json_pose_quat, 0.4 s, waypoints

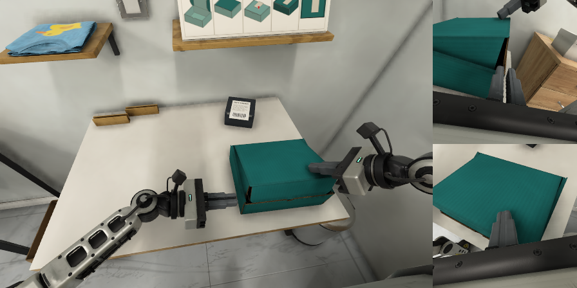R 339 -300 941, 57 41 -72, 58 -81 0, 0. L 304 -77 890, -1 -99 -14, -99 -1 11, 6. Base. Head -8 50. Camera 116 -11 1348, 64 -9 -77, -14 -99 0
{"right": {"position": [0.339, -0.300, 0.941], "rotation": [0.115, -0.883, -0.283, -0.358], "gripper": 0.000}, "left": {"position": [0.304, -0.077, 0.890], "rotation": [0.492, 0.561, -0.505, 0.435], "gripper": 0.006}, "base": [0.000, 0.000, 0.000], "head": [-0.139, 0.874]}

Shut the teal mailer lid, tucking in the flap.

{"right": {"position": [0.336, -0.301, 0.931], "rotation": [0.115, -0.883, -0.283, -0.357], "gripper": 0.001}, "left": {"gripper": 0.008}}
